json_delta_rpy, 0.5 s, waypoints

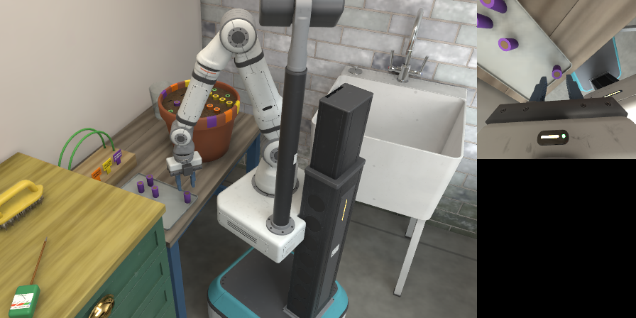R 289 212 84, 1 0 -100, -42 -91 0, 38. Base. Camera -576 920 1046, 52 -60 -61, -75 -67 1

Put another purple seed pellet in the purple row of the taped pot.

{"arm": {"position": {"x": 0.7, "y": -1.2, "z": -35.2}, "rotation": {"roll": 0.2, "pitch": -0.1, "yaw": 0.0}}, "base": {"forward": 0.1, "left": 0.0, "turn_left": 0.0}}
